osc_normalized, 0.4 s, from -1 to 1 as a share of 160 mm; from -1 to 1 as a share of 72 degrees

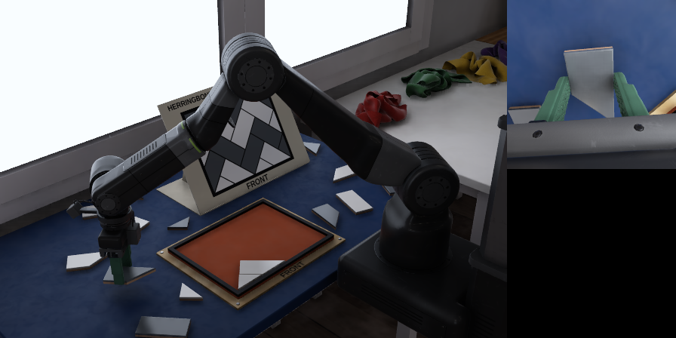R 473 472 55, 0 0 -100, 65 -76 0, 50. Base. Camera -539 1053 903, 63 -61 -47, -70 -72 -1

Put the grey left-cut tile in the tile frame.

[-0.273, -0.406, 0.032, 0.002, -0.003, -0.408, 0.20, 0.000, 0.000, 0.000]
